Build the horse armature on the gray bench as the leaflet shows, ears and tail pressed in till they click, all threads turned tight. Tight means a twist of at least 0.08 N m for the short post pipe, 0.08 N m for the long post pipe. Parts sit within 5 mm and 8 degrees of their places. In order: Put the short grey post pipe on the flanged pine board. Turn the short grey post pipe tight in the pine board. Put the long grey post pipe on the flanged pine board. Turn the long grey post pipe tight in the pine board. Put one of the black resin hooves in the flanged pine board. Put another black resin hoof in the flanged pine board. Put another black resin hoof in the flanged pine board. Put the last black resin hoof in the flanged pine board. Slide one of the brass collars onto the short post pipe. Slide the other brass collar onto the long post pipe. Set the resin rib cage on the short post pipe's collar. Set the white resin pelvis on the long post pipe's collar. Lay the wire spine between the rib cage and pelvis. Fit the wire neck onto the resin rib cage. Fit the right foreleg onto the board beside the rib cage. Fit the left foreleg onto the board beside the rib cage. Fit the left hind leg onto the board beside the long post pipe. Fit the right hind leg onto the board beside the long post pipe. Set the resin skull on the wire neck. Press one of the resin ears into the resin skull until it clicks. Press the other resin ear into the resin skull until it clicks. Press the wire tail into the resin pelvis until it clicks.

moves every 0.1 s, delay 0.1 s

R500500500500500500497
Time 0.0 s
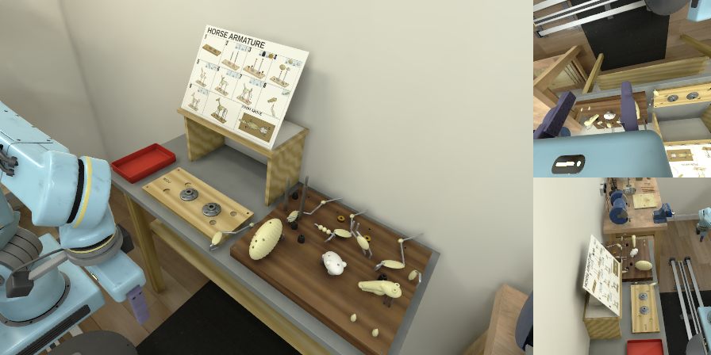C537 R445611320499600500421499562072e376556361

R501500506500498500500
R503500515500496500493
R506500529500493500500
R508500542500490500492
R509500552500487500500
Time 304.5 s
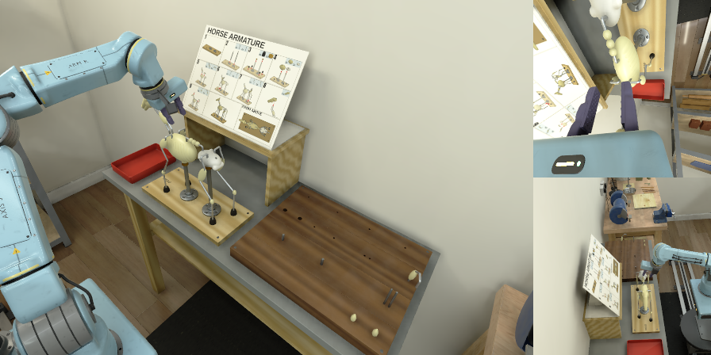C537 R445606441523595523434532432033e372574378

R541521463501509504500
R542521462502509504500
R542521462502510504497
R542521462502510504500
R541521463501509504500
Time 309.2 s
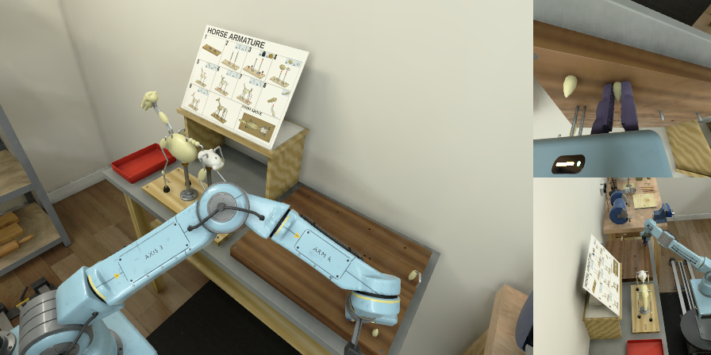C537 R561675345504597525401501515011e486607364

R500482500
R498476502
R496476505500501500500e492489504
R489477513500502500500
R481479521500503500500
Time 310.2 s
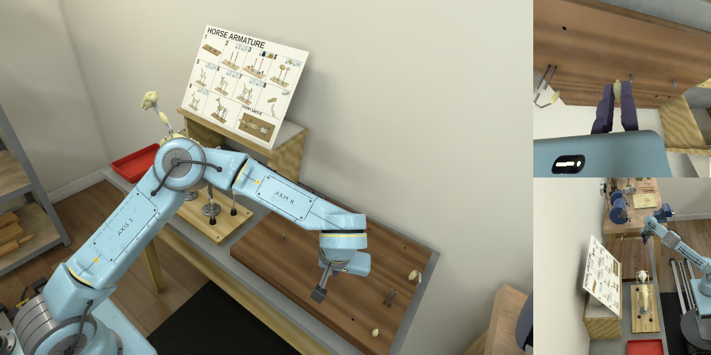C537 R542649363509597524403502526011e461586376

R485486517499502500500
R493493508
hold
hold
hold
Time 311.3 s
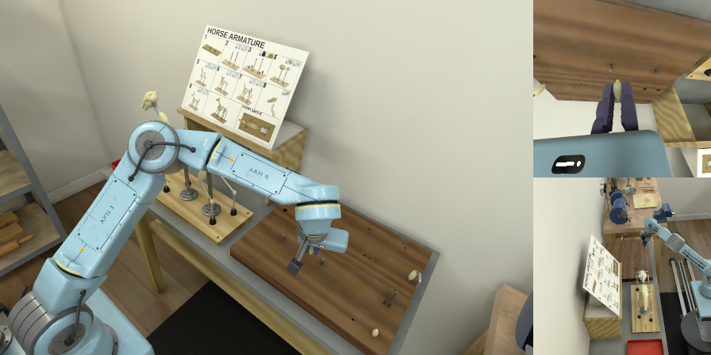C537 R530646373509597523404502527011e446584385

B499556499
B499561499
B500561500
B500558500
B500555500
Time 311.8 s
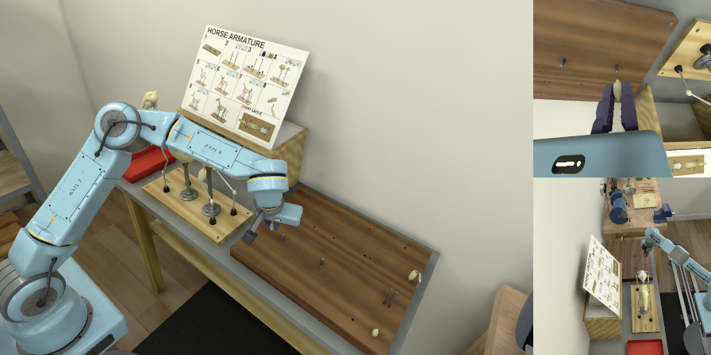C537 R508646391509597523404503528011e426584401

B500548500
B499539499
B499527499
B500516500
hold
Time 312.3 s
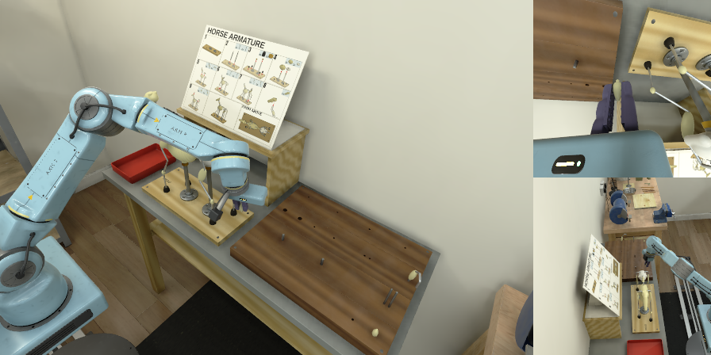C537 R488645405509597523404503528011e407584416

hold
hold
hold
hold
hold
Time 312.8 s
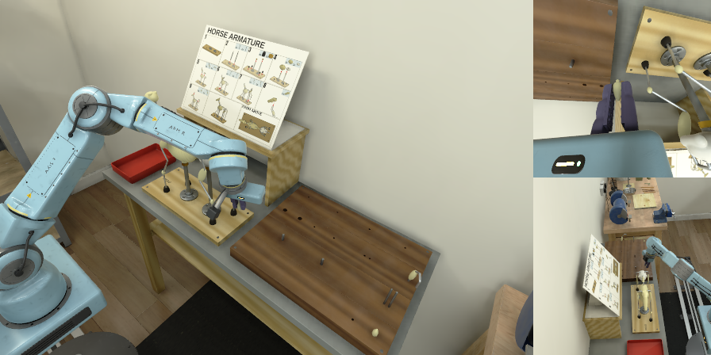C537 R488646406509597523404502528011e406584417

R497494503499493498500
R494488507498484496500
R490482511497477494500
R489480513497472493500
R487477514496470493500
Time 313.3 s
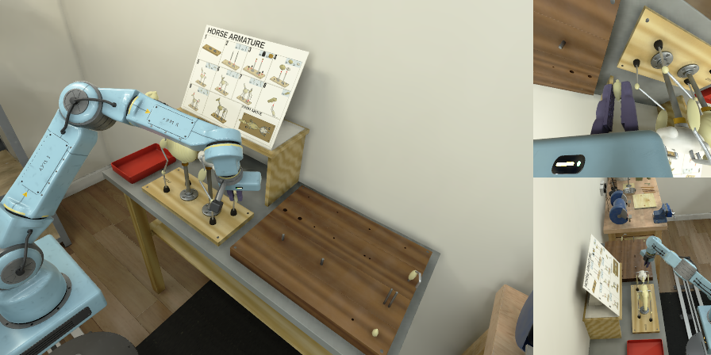C537 R484639410510597523401511496011e400579416

R487477514496470493500
R488478515496470493500
R488478514496470493500
R488479513497472493500
R489479512497473494500
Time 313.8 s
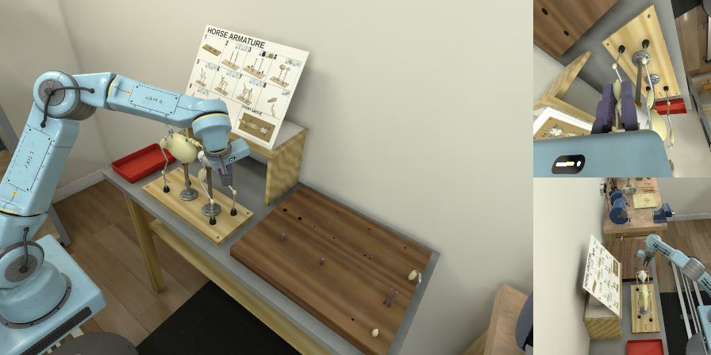C537 R477626418511597522421522442011e390573414

R491484510497479495500
R493487509498482496500
R491485509497480495500e490495498
R489481511496474494500e487494497
R487479514496472494500
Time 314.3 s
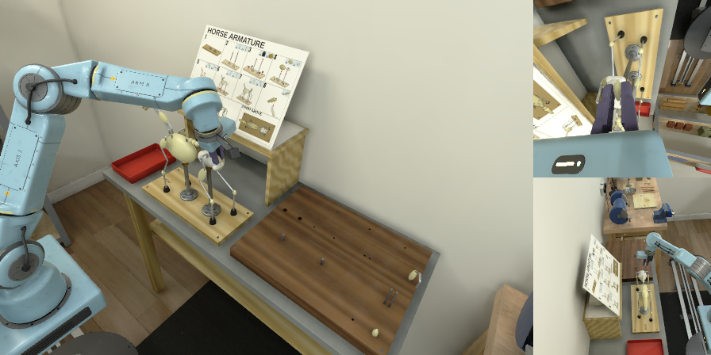C537 R471617423512597521456524414011e384569411

R488478513496472494500
R489480512496473494500
R490483511497476495500
R491485509497480496500
R491486508497482496500
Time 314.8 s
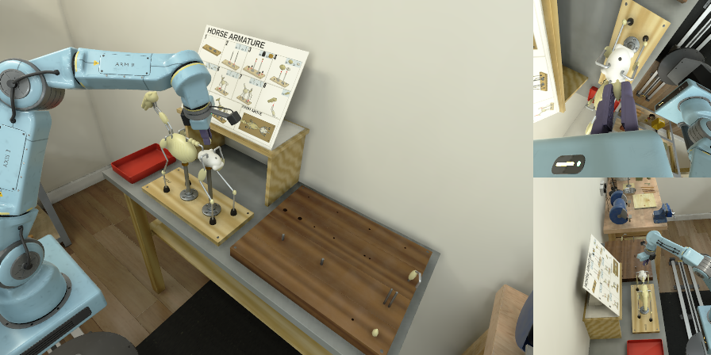C537 R465607429512597521503521402011e379565407

R490483510497478495500
R488480512496473494500
R487478513495470493500
R487479514495470493500
R489482511496475495500
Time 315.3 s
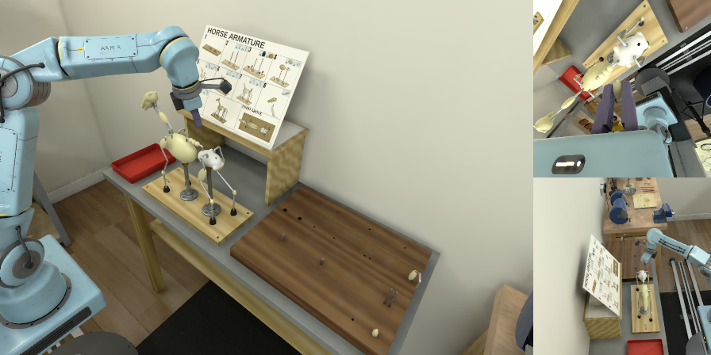C537 R459597434514597520547512412011e376563404

R491484509497479496500
R492486508497480496500
R491487509496479496500
R489487511496476495500
R488488512495473494500
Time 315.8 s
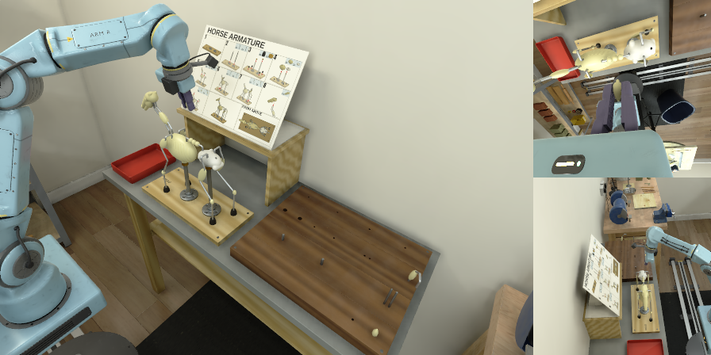C537 R453588440514597520583499444011e374562401

R487489513495471493500
R488492513495471494500
R490496510495475495500
R491499509496479496500
R490500509496478496500
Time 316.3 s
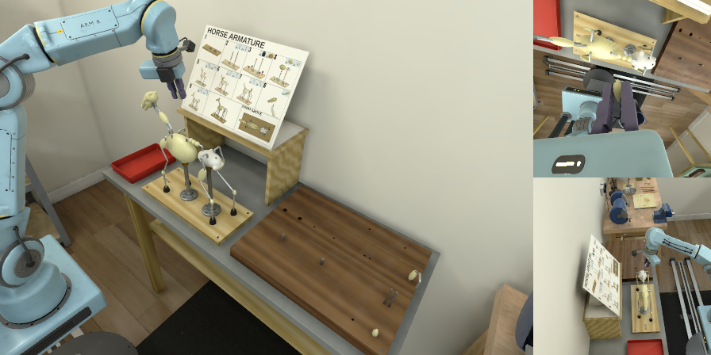C537 R447585446516597519599486490011e371561399

R489500510495475495500
R488500512495473494500
R488500513494471494500
R489500512494472494500
R489501512495473495500
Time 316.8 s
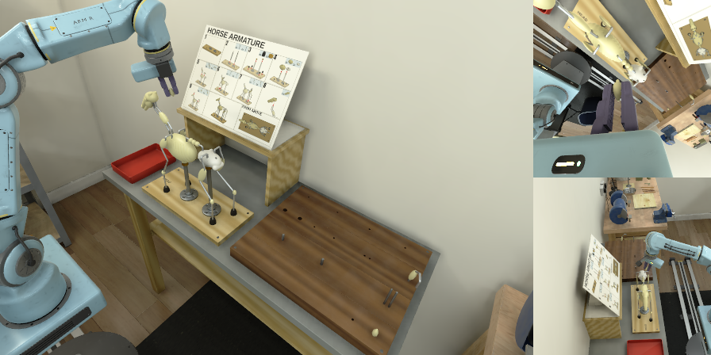C537 R441585451517597518590477537011e369560398

R490500509496477496500
R492500508496480496500
R491500509495477495500
R489500512494473495500
R488500513494471494500
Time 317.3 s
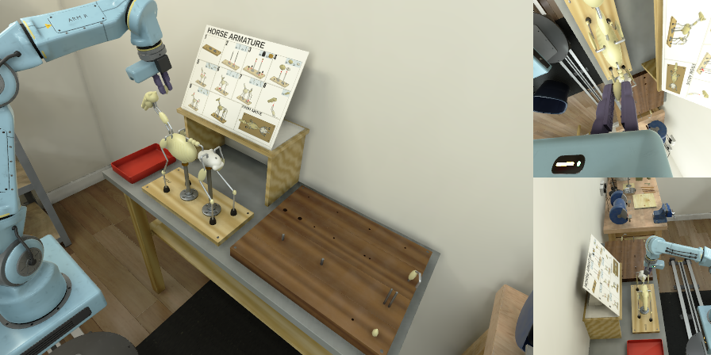C537 R435585457518597517557475578011e367559398

R488501513494471494500
R489500510494474495500
R491500509495477496500
R491500509495478496500
R491500510495477496500
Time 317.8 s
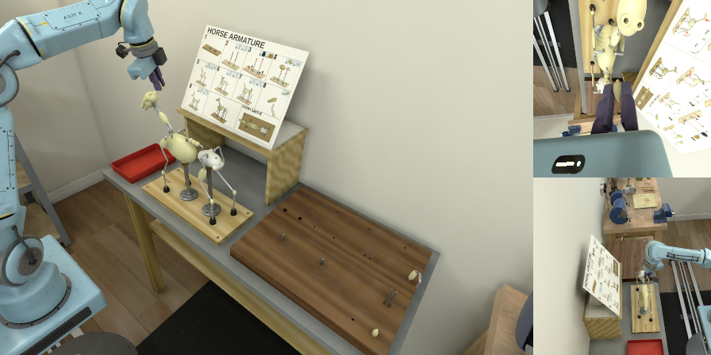C537 R429585462519597516515480597011e366559398

R489500512494474495500
R489500512494472495500
R488500513493471495500
R488500513493470494500e496501506
R488500514493470494500e495501506
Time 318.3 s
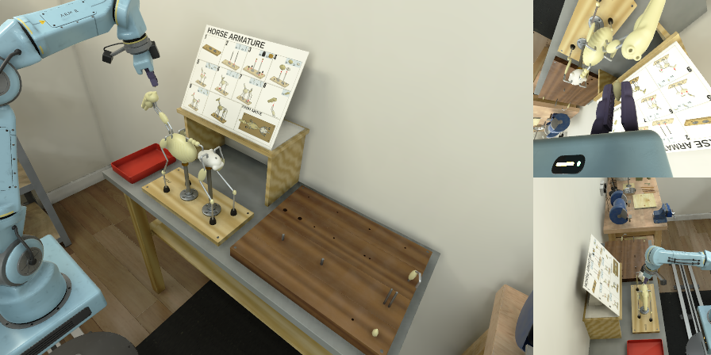C537 R423585469521597515464493593011e365560399

R488501513493471495500e497501505
R490504511494474496500e498501503
R492507509495478496500
R495511505497486497500
R498514503499493499500
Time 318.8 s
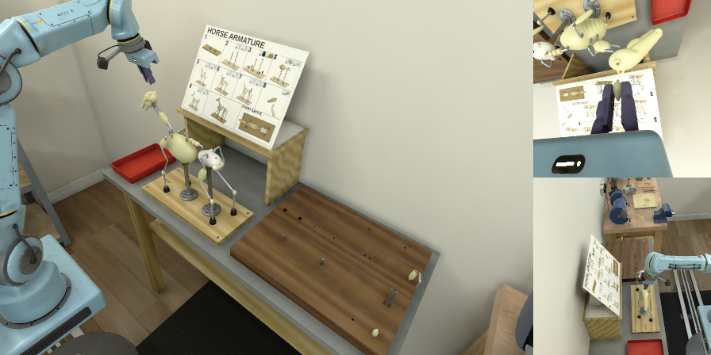C537 R418587474522596515424507565011e364560402

R499509500
R500504500
hold
hold
hold
hold
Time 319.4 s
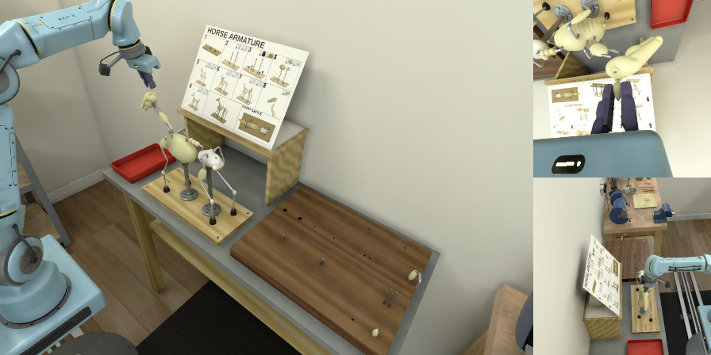C537 R417590475522596516422508562011e363560401

R500500501499500499500
R501500502499500498500
R502501502
R503503502
R503503502
R502503502
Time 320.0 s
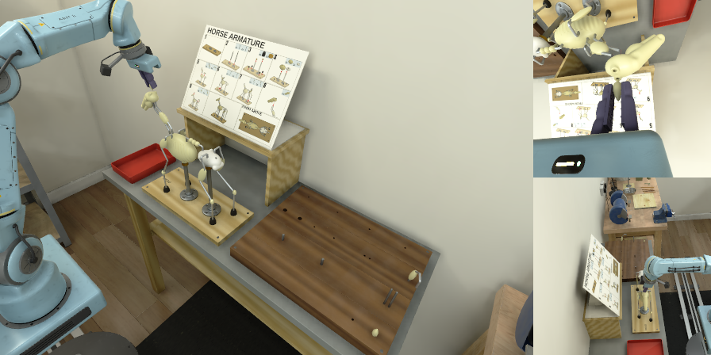C537 R418591475524596515422510562011e363560402

R502503501
R502503501
R502502501
hold
R500501500
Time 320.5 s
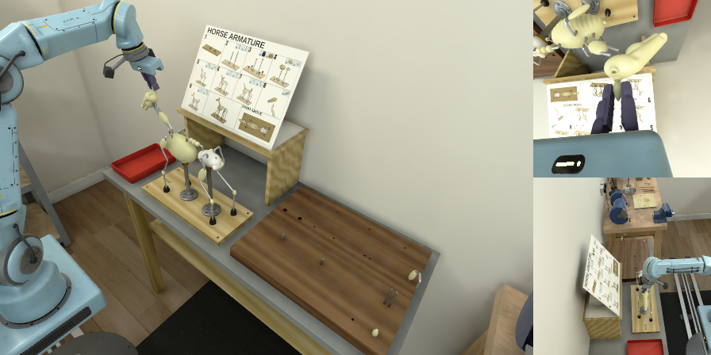C537 R419592476524596515422510562011e363561403

R500503499
R500504499
R500504500
R500504500
hold
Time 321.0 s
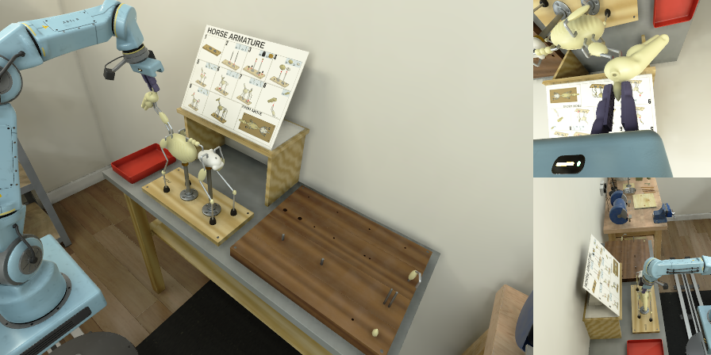C537 R419594476524596515422509562011e363560402

R501499499
hold
hold
hold
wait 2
R501503500
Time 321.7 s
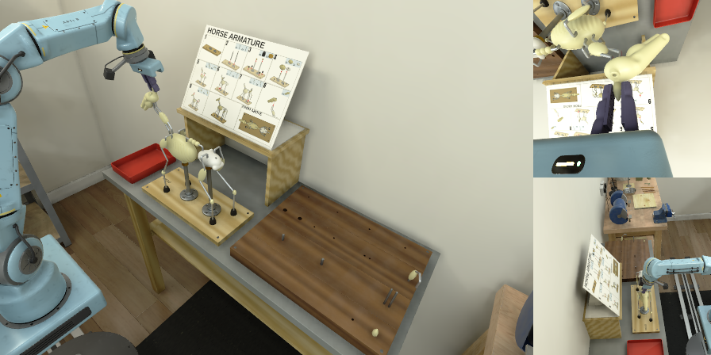C537 R419594476524596515422510562011e363560402

R500505500
R500506500
R501506500
R501507500
R501508500499500500500
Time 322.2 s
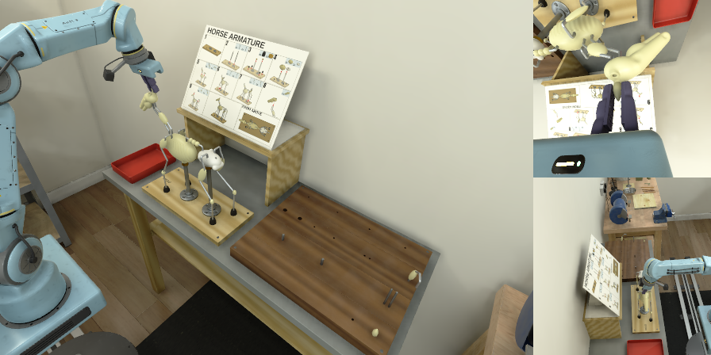C537 R418594476524596516422509562011e363560402

R502508500
R502508500
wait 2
R503505499
R504503499
R503501499
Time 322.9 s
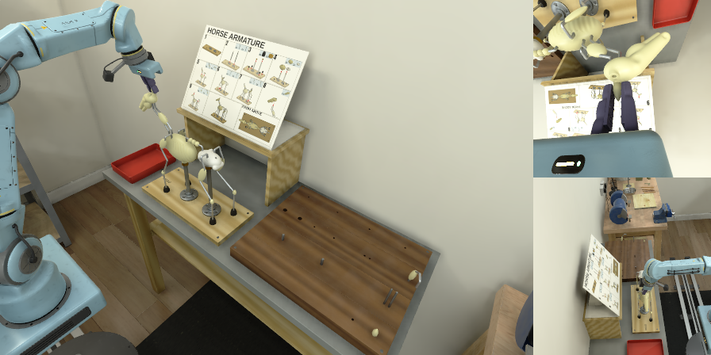C537 R418595476524596516422510562011e363560402

R503500499
R502499499
hold
R501500500
hold
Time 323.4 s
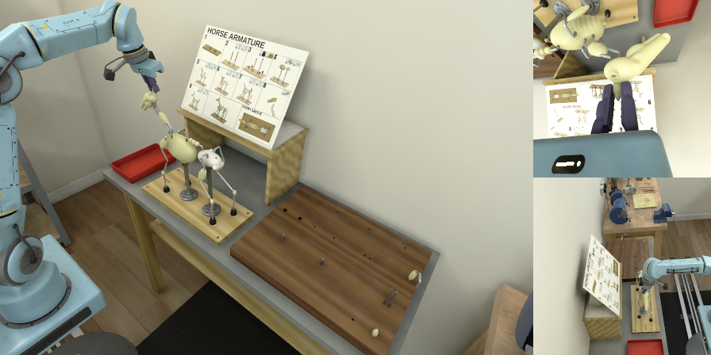C537 R419594476524596515422509562011e363560402

hold
hold
R500500500500500499510
R500500500500500499509
R500500499500500500500
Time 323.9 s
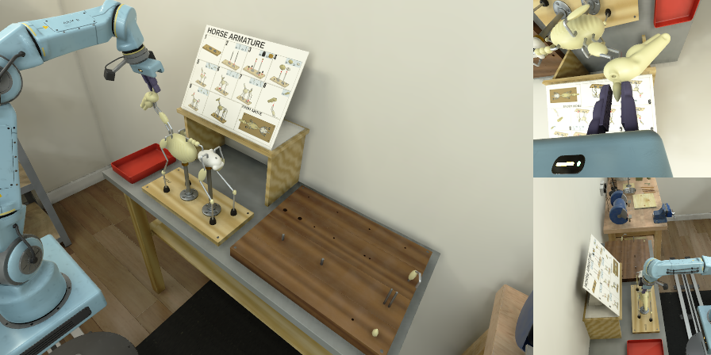C537 R419594476525596515422510562021e363560402

hold
R500497501
R498492502
R497486502
R498478501
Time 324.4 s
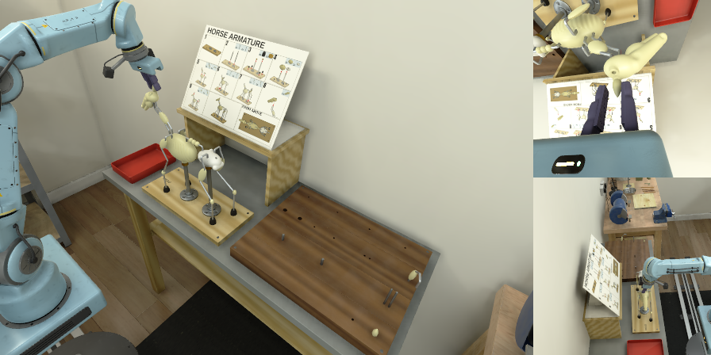C537 R419591476524596515422510562020e363561403

R501478499
R505484496
R512491488500502500500
R521496479500503501500
R529499471501503501500
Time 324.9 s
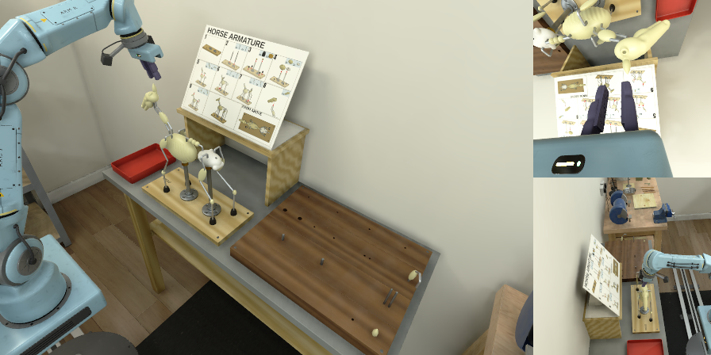C537 R422583473525596514424510564020e365561404

R536500465501504500500
R539499461501505500503
R540500460501505501503
R541500460500505501500
R541500459500505500500
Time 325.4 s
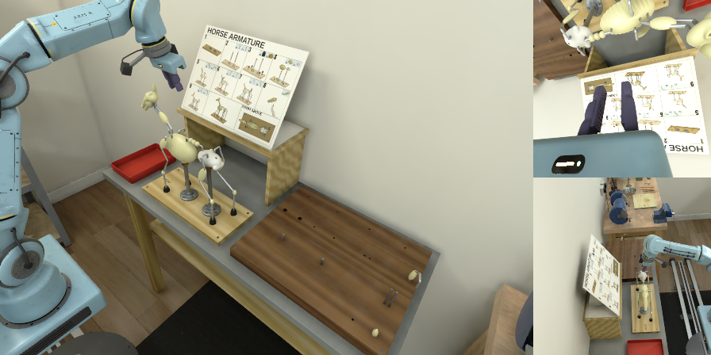C537 R443583454524596514429508570023e372560397

R541500459501505500500
R541500460501506501500
R539500462500505501500
R536500464500504500500
R530500470501504500500
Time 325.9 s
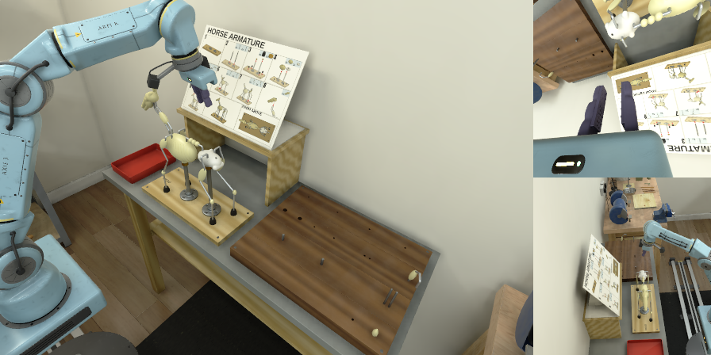C537 R468583432524596512436506577023e386563396

R522500478501503500500
R512500488
R504500495
hold
hold
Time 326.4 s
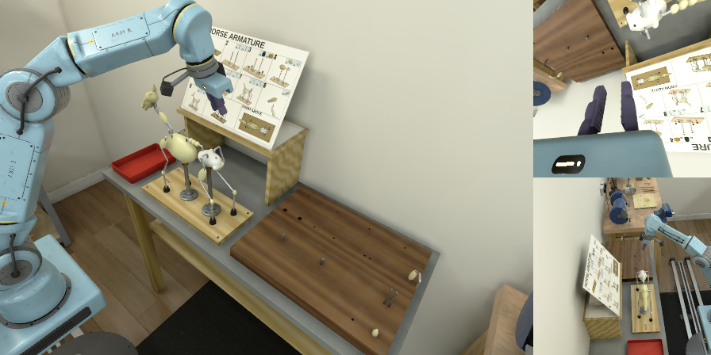C537 R474583425524596513438505578023e391564395

hold
B500496500
B501486500
B501471500
B500457500
B500448500
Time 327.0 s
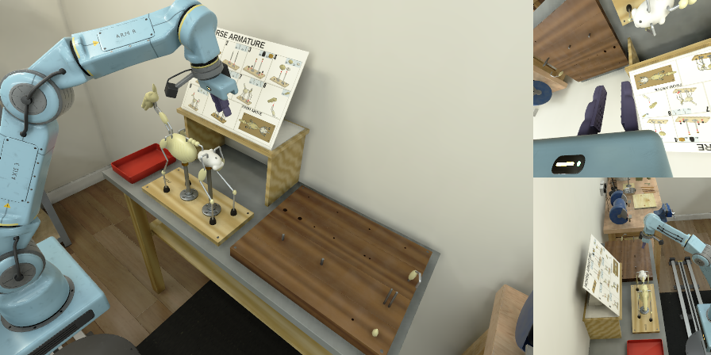C537 R480583421524596512438506578023e399564388

B500446501
R500500501 B500448501
B501455500
B501467500
B500482500
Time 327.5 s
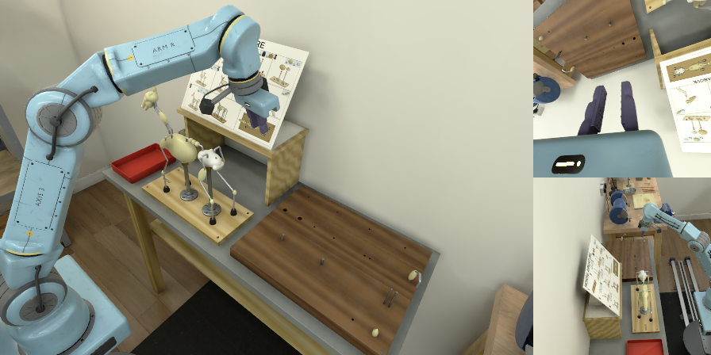C537 R502583404524596513438505578023e420564372

hold
hold
hold
hold
hold
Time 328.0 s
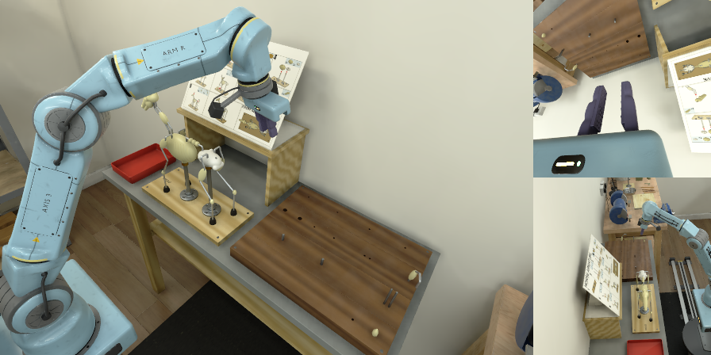C537 R504583402524596513438505578023e421564372

hold
R503500498507507501500
R507500495514514501500
R510499492519519502500
R510499493521521502500
R511499492522522502500
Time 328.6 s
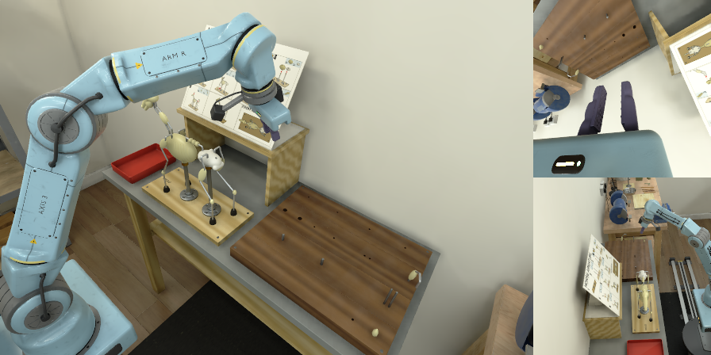C537 R507583401525594525453489588023e420563369

R511498492522522503500
R511498492522522503500
R511498492522522503500
R511497492522522504500
R512498491522522505500
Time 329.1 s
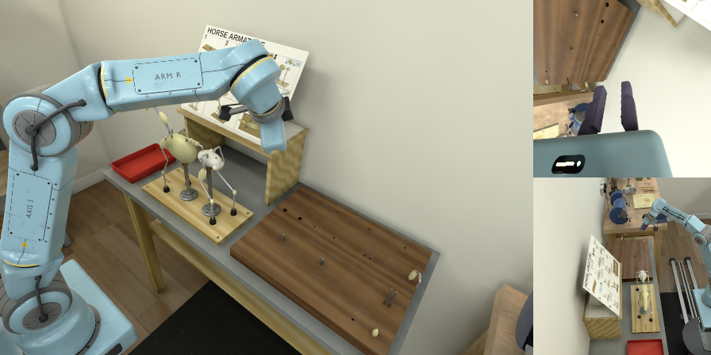C537 R513582397535580549493450586023e417560362

R512498491521522505500
R512497491521522505500
R512498491522521505500
R512498490522521505500
R512497489522521505500
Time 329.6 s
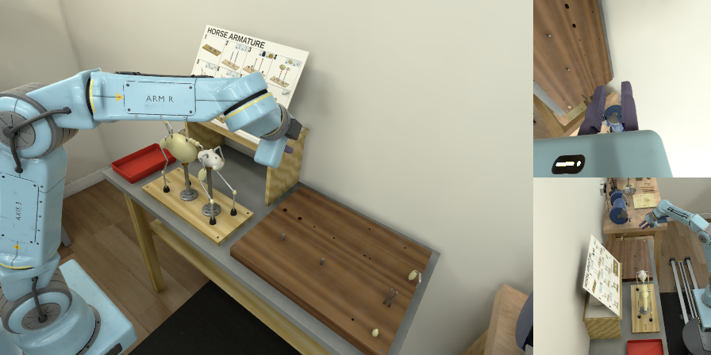C537 R520581392552560561534420549023e413558357

R512498490522520506500
R513499490523520506500
R513498489523521506500
R512497488523521506500
R512497488523520506500
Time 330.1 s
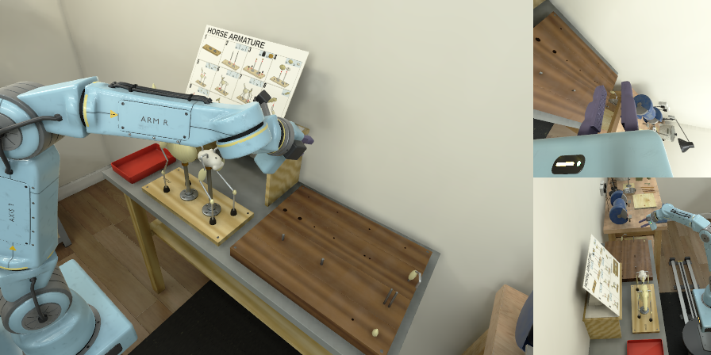C537 R527580387568543560553415501023e411557356

R513498488523519505500
R513498488524519505500
R513499487524519506500
R512499487524519506500
R511498488522517505500
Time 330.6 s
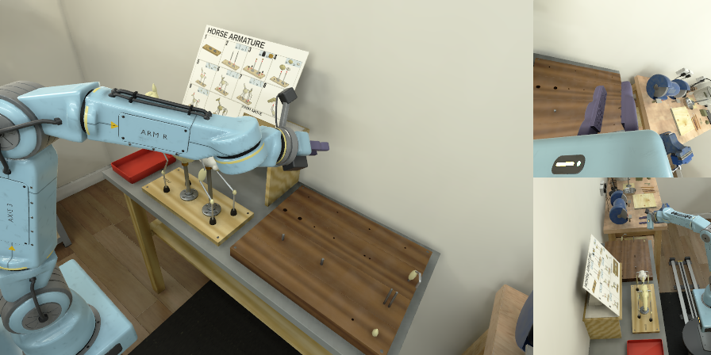C537 R535579380584528546552438442023e411557356

R510498489520515504500
R510500490519514504500
R510503490518514504500
R510506489520516505500
R511511487522518506500
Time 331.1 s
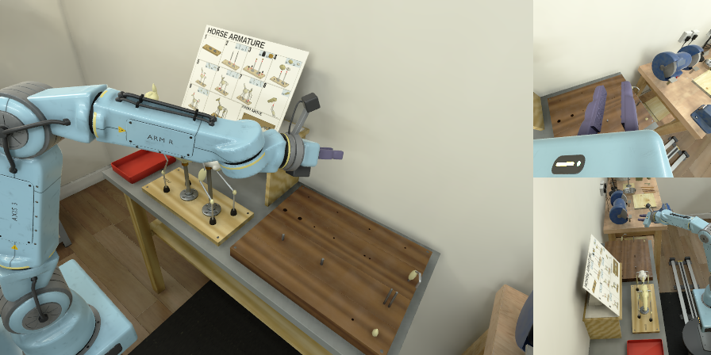C537 R540579374592523531537468413023e413558358

R512517487523518507500
R511520487522517507500
R508516489516513506500e509504504
R505512493510509504500e507502498
R504511495508507503500e507500488
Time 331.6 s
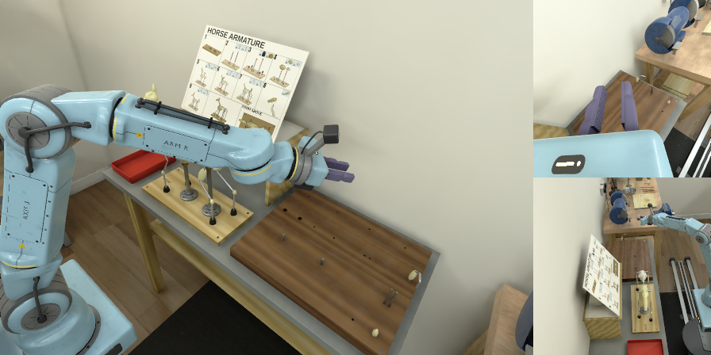C537 R546587368595528511510508401023e417560361

R504510494508507503500e507499481
R504508494508506503500e507500482
R503510495508506503500e507501489
R505517493513511505500
R509525489519517507500
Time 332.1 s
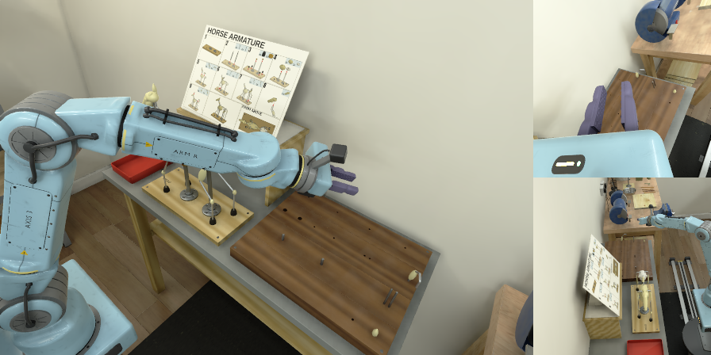C537 R548593365594533502494525403023e423560353

R510525488518517506500
R507520490515514505500
R506518492514513505500
R507519491515514504500
R508523490517517505500
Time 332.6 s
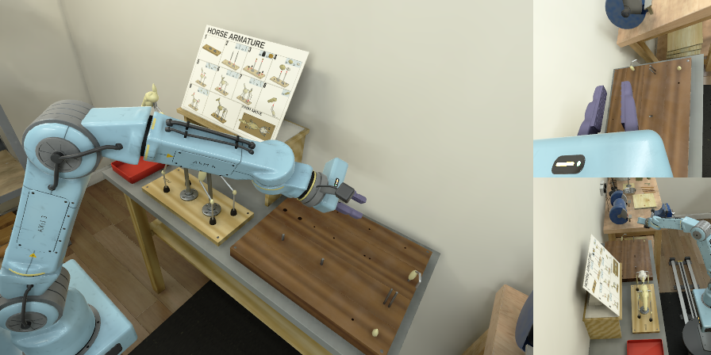C537 R553605360588546488463550422023e431564354

R508526488519520506500
R509528487520521506500
R509529487521522506500
R509529487521523506500
R509529488520522506500
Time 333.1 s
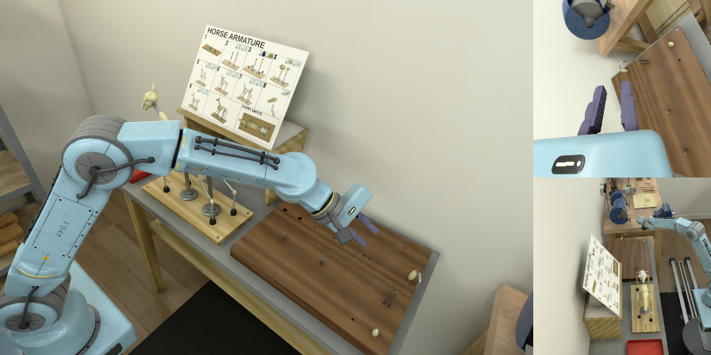C537 R558620353574563476433565465023e444572354

R508529489520522506500
R508529488521523505500
R508528489520523505500
R508528490520523506500
R509529490520523506500
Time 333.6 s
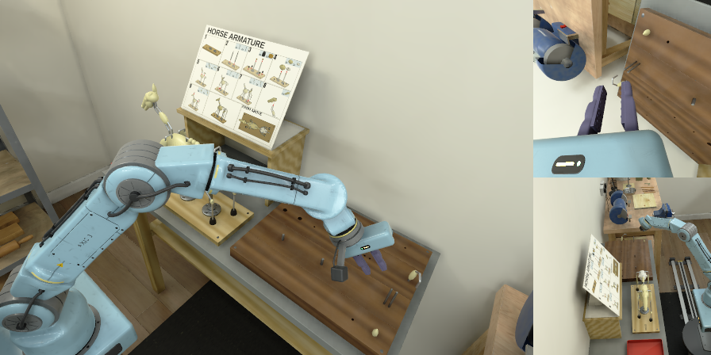C537 R562634348556579475422561516023e454580352

R509529489520523506500
R508528490521523506500
R508528490521523506500
R508527491520522506500
R509528491520522506500
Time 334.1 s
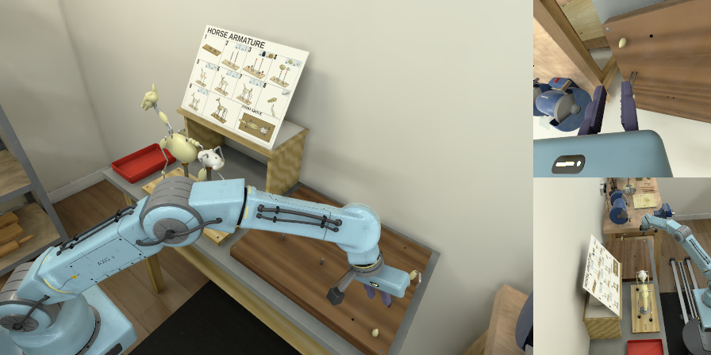C537 R567649343536592488435534568023e468595346

R508530491519521506500
R507532492518519506500
R505527496512512504500
R503523498506506502500
R501513500
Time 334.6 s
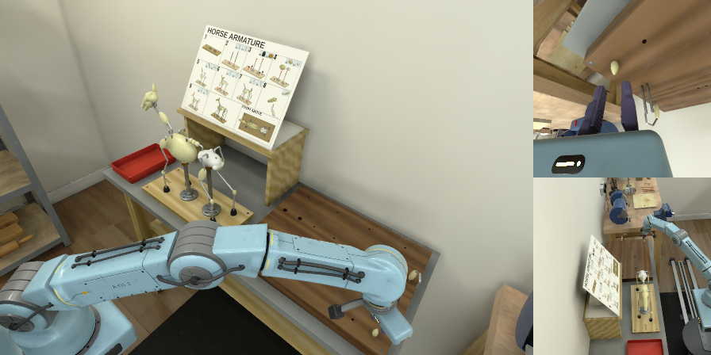C537 R572666339524597508463501593023e479613338

hold
hold
R500500500
R500501500
R500506499
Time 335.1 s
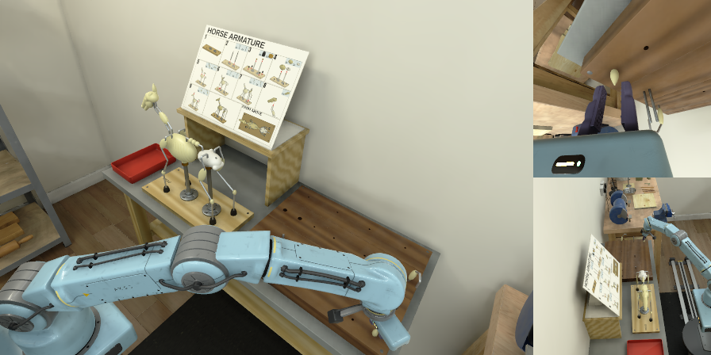C537 R572669339524597509463501593023e479613337

R501513499500500500496
R502515498
R502513497
R501507497
R500504499
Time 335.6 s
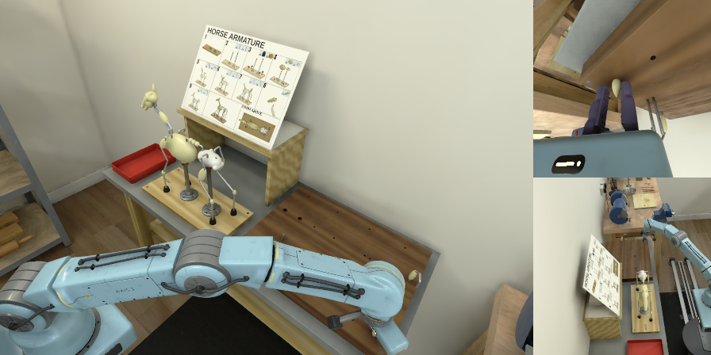C537 R572675338524597509463501593019e480616337

hold
R500500500500499500481
hold
hold
hold
